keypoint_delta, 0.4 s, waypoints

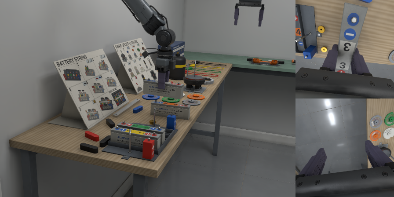R 456 93 1559, 0 100 0, -94 0 34, 94. L 81 364 1437, -1 100 0, 40 0 92, 34. Base. Camera 516, 1 29 96, 100 -3 0

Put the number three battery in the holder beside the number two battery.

R500500500 L455498357494500490505500507 B500500500
